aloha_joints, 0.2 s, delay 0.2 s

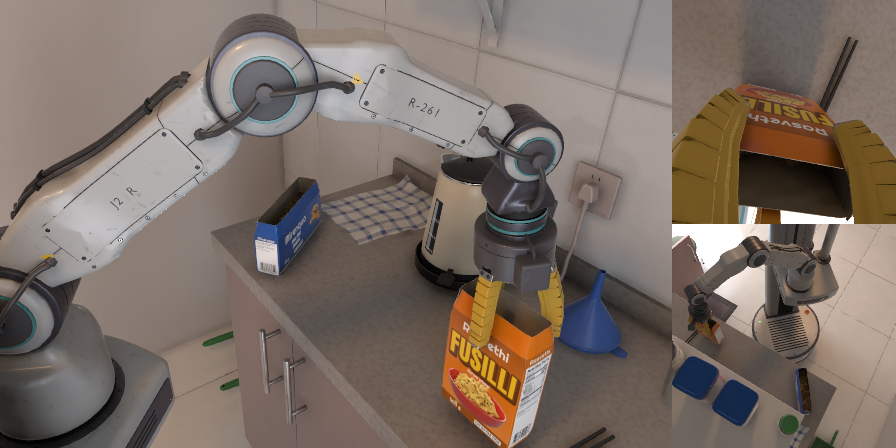R joints 72 45 69 59 123, 231 -520 191, 4 -11 -99, -25 -96 10, 75. Torso joints 542. Camera -334 -407 662, 84 16 -52, 19 -98 1
[1.251, 0.788, 1.212, 1.023, 2.142, 0.74, 0.542]

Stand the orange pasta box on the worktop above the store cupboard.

[1.254, 0.776, 1.201, 1.045, 2.139, 0.53, 0.542]
